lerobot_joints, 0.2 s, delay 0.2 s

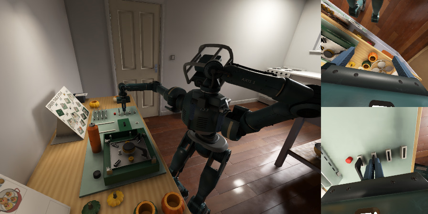R joints 90 111 -86 92 -90 94 93, 235 -643 55, 0 0 -100, -93 38 0, 5. L joints 155 42 -110 107 142 -102 62, 309 171 327, 0 0 -100, 0 100 0, 110. Torso joints 316. Base. Camera 777 419 618, -62 -67 -42, -74 67 2
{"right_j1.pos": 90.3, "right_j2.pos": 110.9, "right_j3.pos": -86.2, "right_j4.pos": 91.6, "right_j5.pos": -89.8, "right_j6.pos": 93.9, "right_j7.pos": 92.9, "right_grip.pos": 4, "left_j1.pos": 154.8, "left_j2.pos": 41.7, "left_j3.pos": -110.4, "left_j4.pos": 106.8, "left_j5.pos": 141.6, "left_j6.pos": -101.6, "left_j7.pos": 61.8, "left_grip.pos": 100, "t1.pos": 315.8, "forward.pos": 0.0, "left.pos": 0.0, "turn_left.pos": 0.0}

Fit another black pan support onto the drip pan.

{"right_j1.pos": 90.3, "right_j2.pos": 110.8, "right_j3.pos": -84.5, "right_j4.pos": 91.5, "right_j5.pos": -89.8, "right_j6.pos": 95.5, "right_j7.pos": 92.9, "right_grip.pos": 0, "left_j1.pos": 154.8, "left_j2.pos": 41.7, "left_j3.pos": -110.4, "left_j4.pos": 106.9, "left_j5.pos": 141.6, "left_j6.pos": -101.6, "left_j7.pos": 61.8, "left_grip.pos": 100, "t1.pos": 315.8, "forward.pos": 0.0, "left.pos": 0.0, "turn_left.pos": 0.0}
